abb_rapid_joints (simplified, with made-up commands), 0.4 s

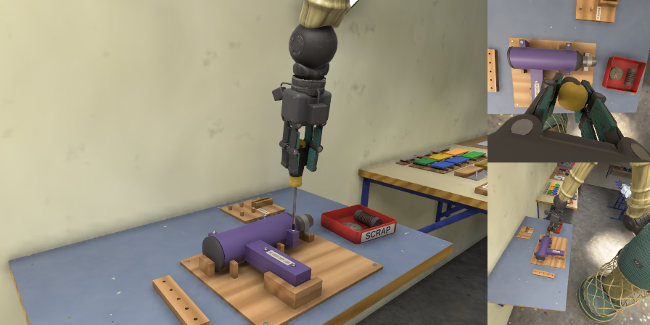R joints 153 9 -28 129 3 -15 10, 530 -496 222, 10 -14 -99, -68 -73 4, 31. Torso joints 710. Base. Camera 344 240 411, 38 -89 -25, -92 -39 1
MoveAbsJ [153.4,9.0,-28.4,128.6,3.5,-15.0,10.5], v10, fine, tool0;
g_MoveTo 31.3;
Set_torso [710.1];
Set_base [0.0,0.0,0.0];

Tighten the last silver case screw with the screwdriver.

MoveAbsJ [159.2,13.5,-28.2,128.1,-6.7,-18.5,-2.1], v80, fine, tool0;
g_MoveTo 22.3;
Set_base [-0.2,0.0,-0.1];
